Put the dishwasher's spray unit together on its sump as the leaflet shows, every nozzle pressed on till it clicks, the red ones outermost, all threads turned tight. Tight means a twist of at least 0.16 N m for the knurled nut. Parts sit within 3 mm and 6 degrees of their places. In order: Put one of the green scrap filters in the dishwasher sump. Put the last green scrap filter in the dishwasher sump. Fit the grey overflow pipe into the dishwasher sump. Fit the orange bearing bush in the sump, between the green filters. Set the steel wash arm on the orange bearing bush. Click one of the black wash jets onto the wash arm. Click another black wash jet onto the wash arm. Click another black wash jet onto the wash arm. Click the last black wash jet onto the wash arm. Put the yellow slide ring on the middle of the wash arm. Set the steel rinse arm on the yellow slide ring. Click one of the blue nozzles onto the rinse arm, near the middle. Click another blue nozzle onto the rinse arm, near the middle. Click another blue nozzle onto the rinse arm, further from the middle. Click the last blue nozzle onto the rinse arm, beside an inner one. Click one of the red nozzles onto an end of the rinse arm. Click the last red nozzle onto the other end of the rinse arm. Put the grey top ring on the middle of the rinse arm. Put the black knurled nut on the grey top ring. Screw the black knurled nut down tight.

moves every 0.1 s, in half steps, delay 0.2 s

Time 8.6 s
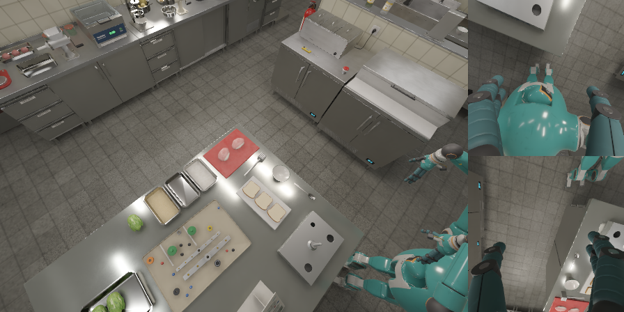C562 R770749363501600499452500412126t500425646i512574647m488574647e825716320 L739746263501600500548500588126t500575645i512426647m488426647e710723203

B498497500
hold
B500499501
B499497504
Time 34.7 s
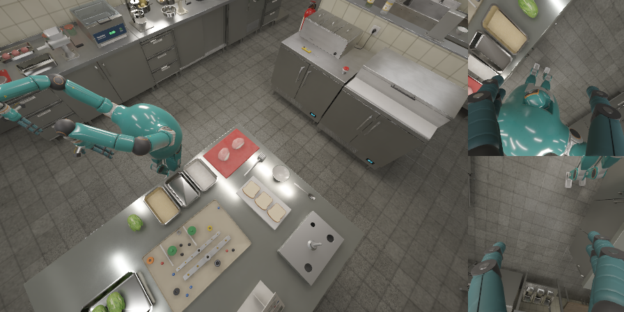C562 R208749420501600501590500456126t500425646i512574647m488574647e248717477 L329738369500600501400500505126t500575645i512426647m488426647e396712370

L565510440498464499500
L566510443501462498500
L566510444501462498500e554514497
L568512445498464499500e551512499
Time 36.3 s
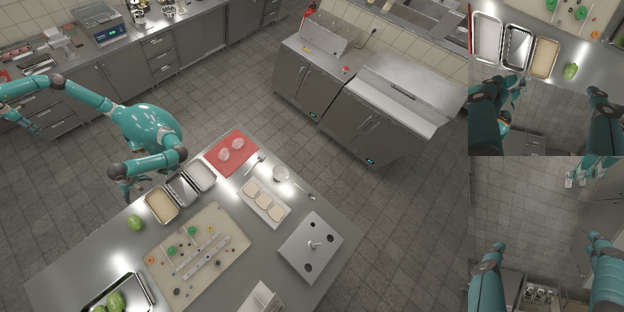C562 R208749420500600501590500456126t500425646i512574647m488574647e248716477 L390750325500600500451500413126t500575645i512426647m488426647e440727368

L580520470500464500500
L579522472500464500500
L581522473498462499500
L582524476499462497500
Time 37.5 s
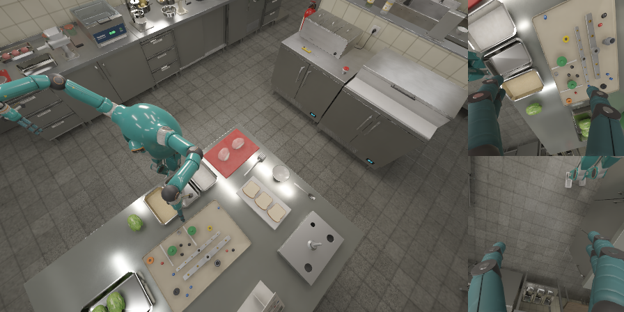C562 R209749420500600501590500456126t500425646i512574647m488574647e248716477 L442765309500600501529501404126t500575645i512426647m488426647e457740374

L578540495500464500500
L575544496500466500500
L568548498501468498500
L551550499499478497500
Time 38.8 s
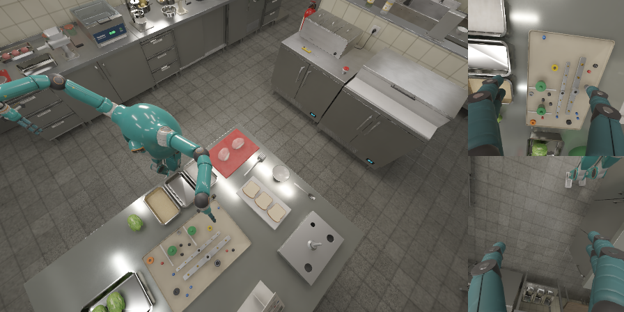C562 R209749420500600501590500456126t500425646i512574647m488574647e248716477 L473785307500600500570500428126t500574646i512427647m488427647e464748378

L455562463501500503500t500493500i500511500m500511500
L454580463t500494500i500511500m500511500
L455584465t500494500i500511500m500511500
L454586469499502502500t500494500i500511500m500511500
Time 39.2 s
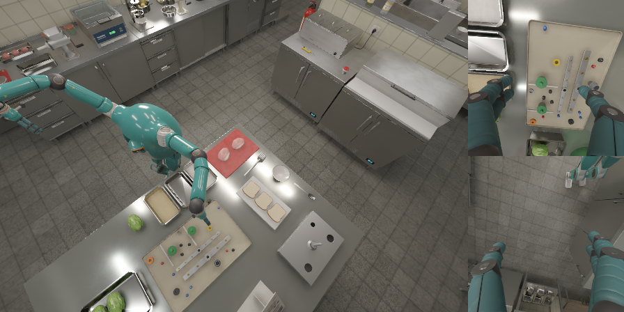C562 R208749420500600501590500456126t500425646i512574647m488574647e248716477 L466792301500600501570501428102t500561646i512441647m488441647e461748374

L454586469t500493500i500511500m500511500
L457588472501500503500t500492500i500511500m500511500
L460590476t500491500i500512500m500512500e471514467
L464590477t500491500i500512500m500512500e471514467
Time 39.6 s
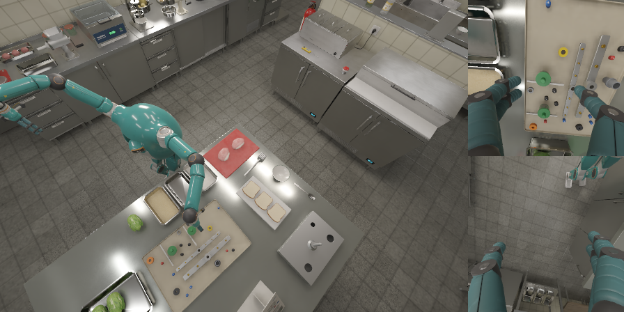C562 R209749420500600501590500456126t500425646i512574647m488574647e248716477 L457808295499600501569502428084t500555646i512453647m488453647e457750368

L467584480499500502500t500491500i500512500m500512500
L477572488t500492500i500512500m500512500
L487552494t500489500i500506500m500506500
L494528498t500488500i500506500m500506500
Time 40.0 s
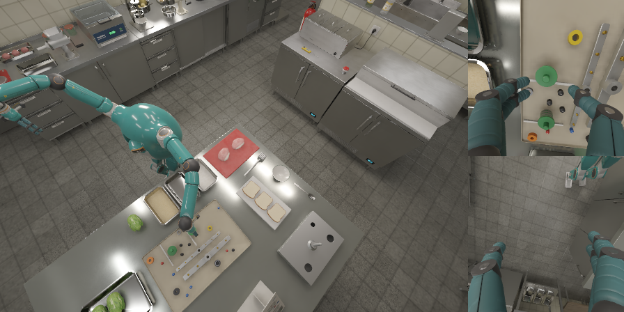C562 R208750420500600501590500456126t500425646i512574647m488574647e248716477 L448830290498600502570503428058t500543646i512468647m488468647e451754361

L498508499t500488500
Lt500497499
Lt500492498i500508498m500508498
L500502500t500495500i500501500m500501500
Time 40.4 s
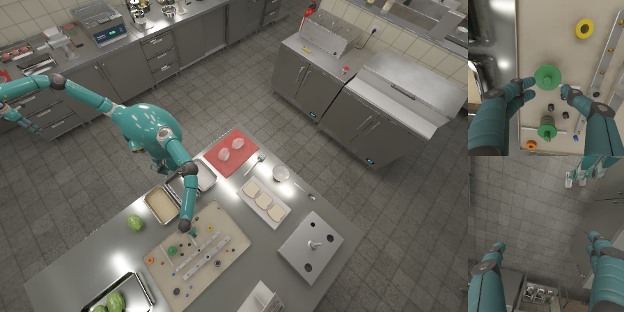C562 R209749420500600501590500456126t500425646i512574647m488574647e248716477 L447837289498600502570503428037t500530646i512476647m488476647e449756359

L505512498t500492498i500505498m500505498
L508524496502500501500t500499501i500497501m500497501
L505536498t500499500
L501538498t500501501i500497501m500497501
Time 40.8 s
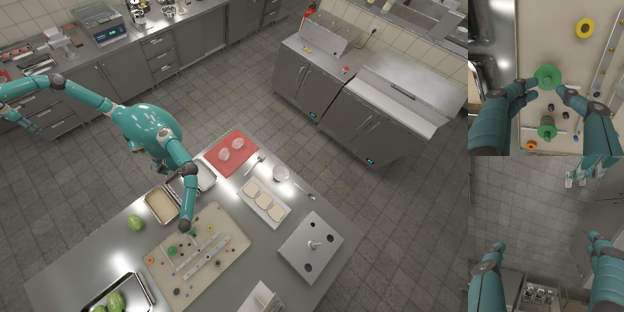C562 R208749420500600501590500456126t500425646i512574647m488574647e248716477 L447837289498600502570503428027t500524645i512480646m488480646e449757358

L500530500
L500518500
hold
L499514502
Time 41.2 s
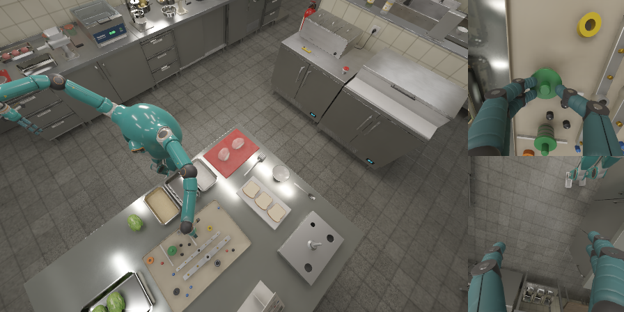C562 R208749420500600501590500456126t500425646i512574647m488574647e248716477 L448844288498600502570503428027t500523645i512478647m488478647e448760356

hold
hold
L501504503t500498501i500504500m500505500
L501496504t500497501i500505500
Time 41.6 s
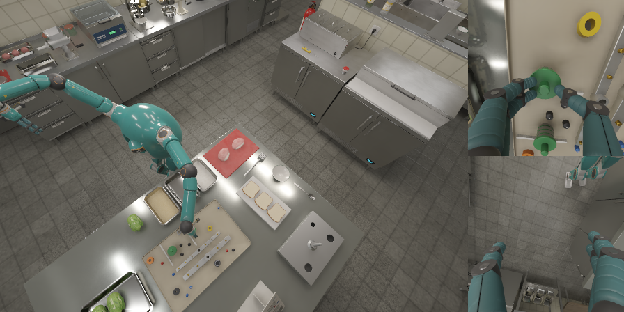C562 R208750420501600501590500456126t500425646i512574647m488574647e248716477 L448845288498600502570503428027t500522645i512478647m488478647e448760356

L501494503i500505500m500505500
Lt500495500i500505500m500506500
Lt500495500i500505500m500506500
Lt500495500i500505500m500506500
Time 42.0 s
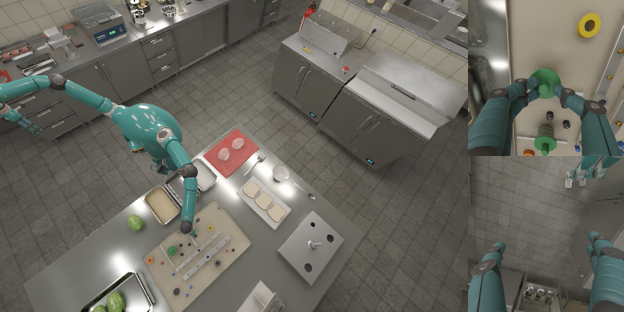C562 R209749420500600501590500456126t500425646i512574647m488574647e248716477 L448844288498600503570503428019t500519645i512482647m488483647e448760357

Lt500495500i500505500m500506500
Lt500495500i500505500m500506500
Lt500498499i500502499m500502499
L500492500t500494497i500505497m500505497
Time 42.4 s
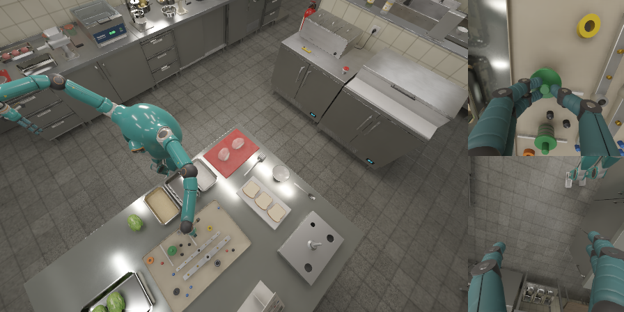C562 R208749420500600501590500456126t500425646i512574647m488574647e248716477 L448844288498600503570504428010t500515646i512487647m488488647e448760357

L500480500t500490495i500508496m500507496
L500462500t500489495m500508496
L499446502i500508497
L500426500
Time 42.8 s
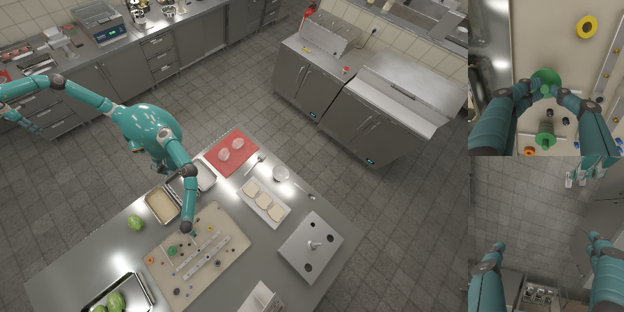C562 R209749420500600501590500456126t500425646i512574647m488574647e248716477 L448841288498600503570504428008t500514645i512488646m488490646e448759357

L500414500
L502408501
L501408503
L502408501e492470506
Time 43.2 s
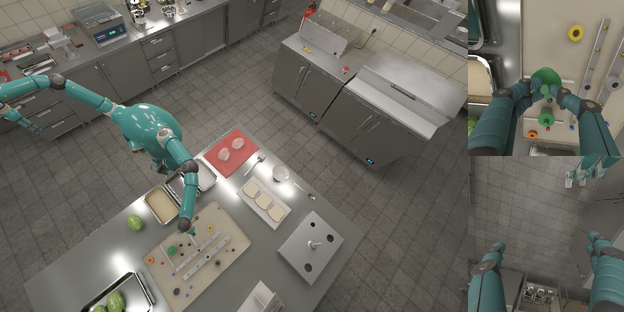C562 R209749420500600501590500456126t500425646i512574647m488574647e248716477 L447824288497600502570504428007t500513645i512488646m488490646e450754360

L500408500e485470501
L498408499
L499410502
L499410502
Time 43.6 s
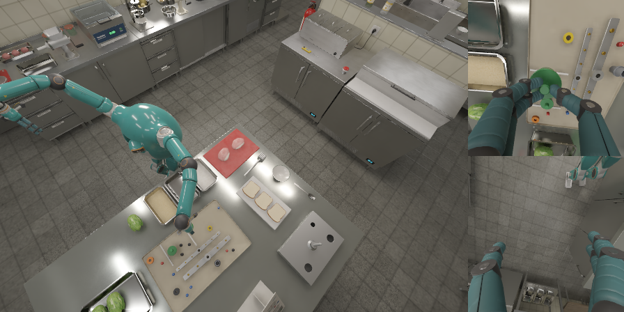C562 R209749420500600501590500456126t500425646i512574647m488574647e248716477 L448807288497600502570504428007t500513645i512488646m488490646e449748362

L500416500
L498448499
L500482500
hold
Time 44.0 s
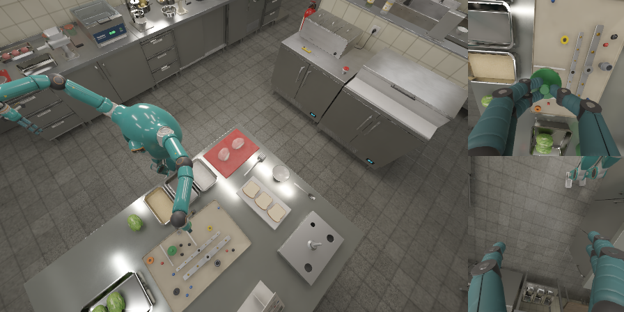C562 R209749420500600501590500456126t500425646i512574647m488574647e249716477 L448786288497600502570504428007t500513645i512488646m488490646e443743360

hold
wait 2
B499500500
B495501499
B491502497
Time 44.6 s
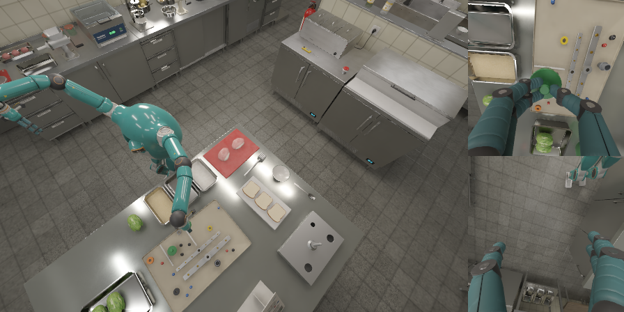C562 R209749420500600501590500456126t500425646i512574647m488574647e248716477 L448785288498600503569504428007t500513645i512488646m488490646e442743359

B486503495
B481504494
L501500503 B476506492
B472507491
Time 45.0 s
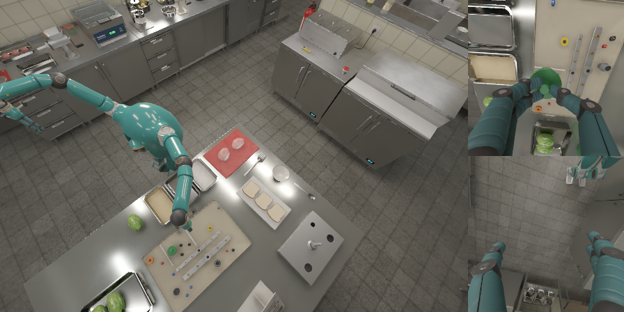C562 R210749424501600501589500455126t500425646i512574647m488574647e251716481 L448785290498600503569504428007t500513645i512488646m488490646e443743361

B467508490
B463508488
B459509487
B455510486
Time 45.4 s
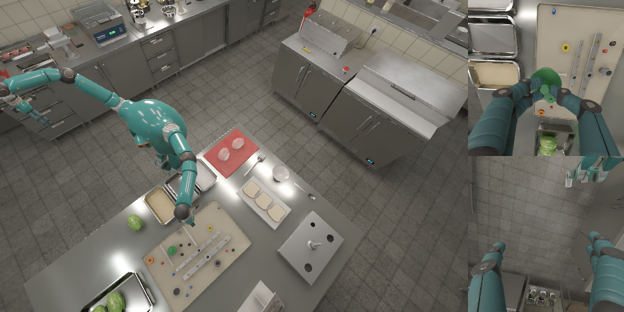C562 R217749437501600501588500453126t500425646i512574647m488574647e259716493 L452785297498600503567504426007t500513645i512488646m488490646e449743369

B451512484
B448513483
B445513482
B442513481
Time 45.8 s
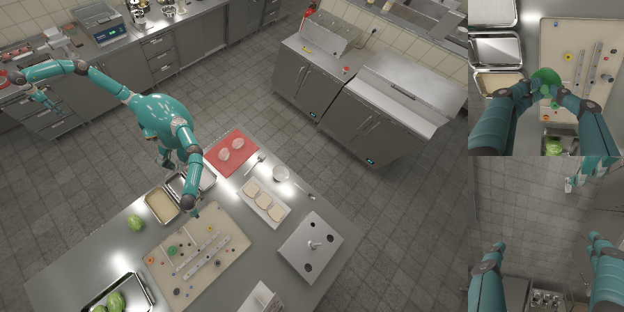C562 R229750458501600501586500449126t500425646i512574647m488574647e273716512 L457785309498600503564504423007t500513645i512488646m488490646e458743380

B439514480
B436515480
B434516479
L502500500 B432517478
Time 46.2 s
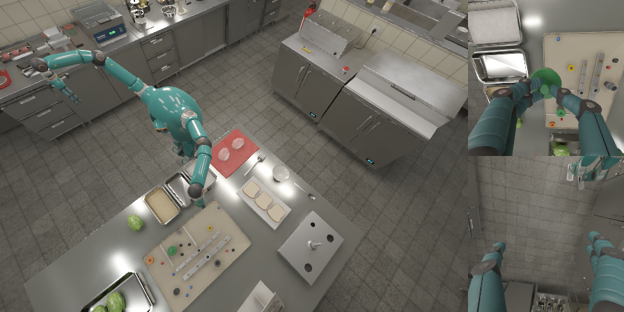C562 R246750485501600501583500444126t500425646i512574647m488574647e293716536 L465785323498600503559504420007t500513645i512488646m488490646e469743394

B431517477
B429517477
B428517477
B427517477
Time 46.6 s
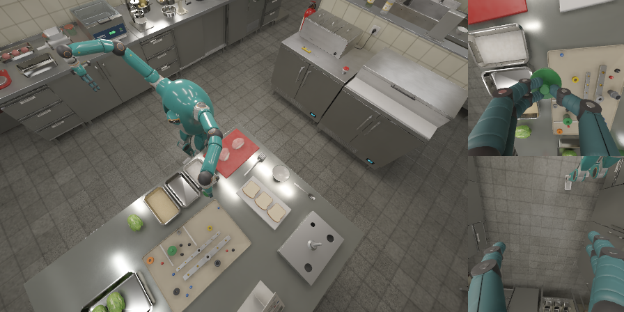C562 R265749511501600501580500440126t500425646i512574647m488574647e318716563 L474785337498600503555504416007t500513645i512488646m488490646e485743409

B427518476
B427518476
B427518477
B427517477
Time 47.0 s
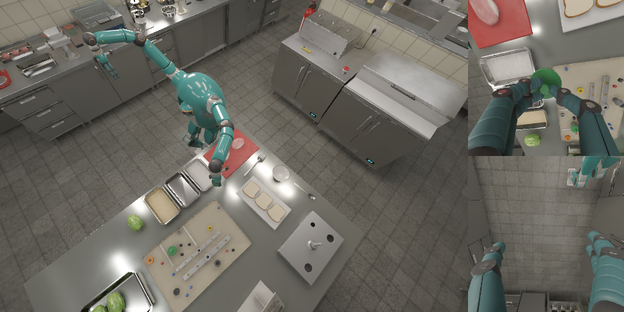C562 R293749546501600501575500434126t500425646i512574647m488574647e347716590 L488785355498600503548504412007t500513645i512488646m488490646e502743425

B428517477
B430517477
Li500509497m500506498 B431517478
B433516478
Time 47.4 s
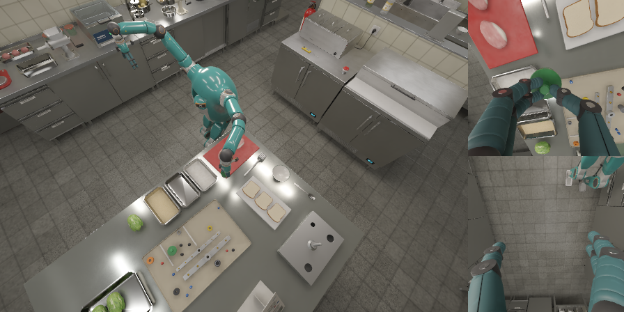C562 R321749575501600501570500429126t500425646i512574647m488574647e377716615 L502785371499600503541504409007t500513645i512488646m488490646e520743439

B435515479
B438515480
B440514481
B443514481
